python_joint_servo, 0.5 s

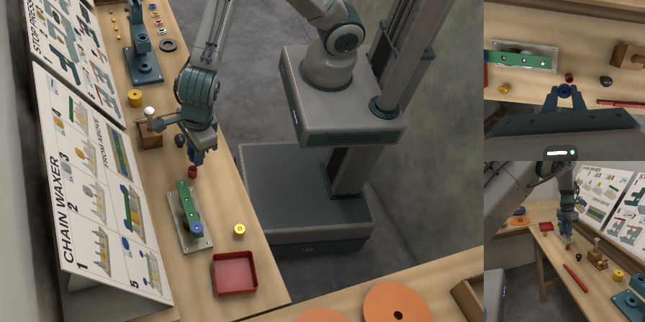R joints -2 44 55 95 -40 62 -134, 476 337 98, 0 1 -100, 39 -92 -1, 25. Torso joints 448. Camera 551 1019 996, -16 -58 -79, -99 13 10
arm.servo_j([-0.039, 0.762, 0.955, 1.666, -0.691, 1.078, -2.344])
arm.gripper.move(0.025)
torso.move(0.448)

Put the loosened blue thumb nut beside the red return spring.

arm.servo_j([-0.077, 0.630, 0.729, 1.915, -0.567, 0.808, -1.545])
arm.gripper.move(0.000)
